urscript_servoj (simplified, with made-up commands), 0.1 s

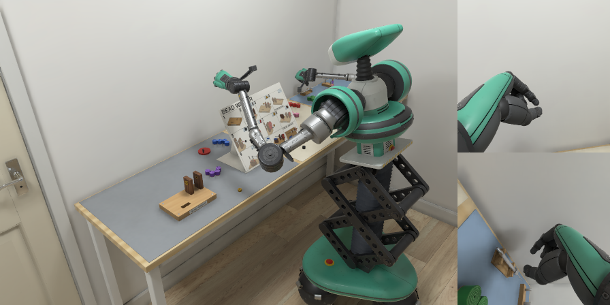R joints 71 50 -63 75 7 -60 30, 709 -466 884, 19 -70 -69, 96 0 27, 13, tips 15 27 125, 15 66 126, 6 44 75, -10 40 66, -22 39 60. L joints 40 58 -1 115 63 -48 43, 600 273 1130, 56 -55 -62, -81 -20 -55, 0, tips 16 -38 125, 16 -56 126, 6 -43 74, -10 -40 66, -21 -39 60. Torso joints 195. Base. Camera -709 1462 1773, 65 -58 -50, -69 -72 -6
right: servoj([1.2416, 0.8734, -1.0923, 1.3029, 0.1231, -1.0432, 0.5266])
right: rq_move(220)
right: set_thumb([0.015, 0.027, 0.125])
right: set_index([0.015, 0.066, 0.126])
right: set_middle([0.006, 0.044, 0.075])
right: set_ring([-0.010, 0.040, 0.066])
right: set_little([-0.022, 0.039, 0.060])
left: servoj([0.6951, 1.0157, -0.0177, 1.9998, 1.0921, -0.8437, 0.7525])
left: rq_move(255)
left: set_thumb([0.016, -0.038, 0.125])
left: set_index([0.016, -0.056, 0.126])
left: set_middle([0.006, -0.043, 0.074])
left: set_ring([-0.010, -0.040, 0.066])
left: set_little([-0.021, -0.039, 0.060])
set_torso([0.195])
set_base([0.000, 0.000, 0.0000])

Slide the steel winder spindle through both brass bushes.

right: servoj([1.2209, 0.8633, -1.0947, 1.2471, 0.1034, -0.9880, 0.5455])
right: set_index([0.015, 0.067, 0.126])
right: set_middle([0.006, 0.043, 0.075])
right: set_ring([-0.010, 0.040, 0.067])
left: servoj([0.6978, 1.0146, -0.0204, 1.9993, 1.0905, -0.8446, 0.7532])
left: set_thumb([0.015, -0.037, 0.124])
left: set_index([0.016, -0.056, 0.125])
